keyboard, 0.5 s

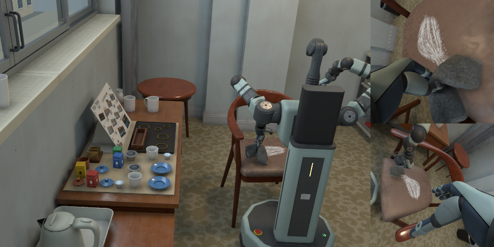R 821 754 2075, 13 98 -11, -74 18 65, 81, tips 13 -10 103, 18 89 104, 3 90 105, -11 90 102. L 508 1120 2115, -28 93 -24, -45 -35 -82, 0, tips 15 -32 105, 18 -44 106, 3 -41 106, -10 -38 102. Base. Camera 1678, 2 42 91, 100 -4 0

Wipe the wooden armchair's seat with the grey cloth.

L> a1 f68 w1 i1
